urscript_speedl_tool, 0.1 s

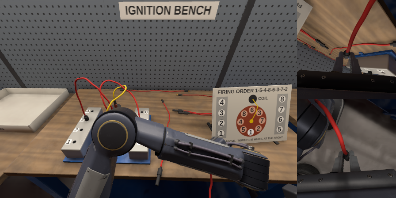R 339 435 -14, 4 99 -15, 87 4 49, 13. L 190 455 282, -18 71 68, -82 28 -51, 14. Base. Camera 1435, 0 60 80, 100 0 0

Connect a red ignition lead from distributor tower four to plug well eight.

speedl(in_tool([0.201, 0.074, -0.052, 0.04, 0.33, -0.38]), a=5) # right
rq_move(255) # right
speedl(in_tool([-0.180, 0.138, -0.062, -0.01, 0.10, -0.73]), a=5) # left
rq_move(255) # left
set_base([0.000, 0.000, 0.00])
